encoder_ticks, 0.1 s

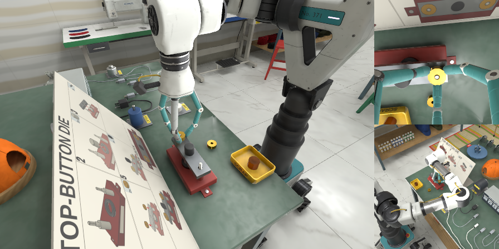R joints 106 31 -93 116 97 -88 -147, 539 -28 81, 0 0 -100, -63 -78 0, 23, tips 0 -18 198, 17 9 199, -15 10 198. Torso joints 247. Base. Camera 712 308 444, -38 -65 -65, -85 52 -2
3258,2396,985,3363,3153,1050,379,23,0,-18,198,17,9,199,-15,10,198,247,0,0,2048

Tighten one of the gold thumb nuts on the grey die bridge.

3274,2398,970,3366,3161,1064,804,8,0,0,192,-6,-4,189,6,-4,189,246,0,0,2048
